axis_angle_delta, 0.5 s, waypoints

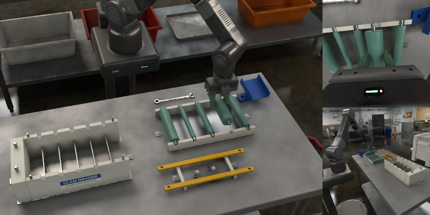R 527 254 92, 0 0 -100, 1 100 0, 41. Base. Camera 1532 -278 1167, -68 21 -70, 28 96 2

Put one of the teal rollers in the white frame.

position: 2.2 -18.5 5.5; rotation: -0.92 0.40 -0.01 0.1; gripper: 0.1
base: 0.0 0.0 0.0
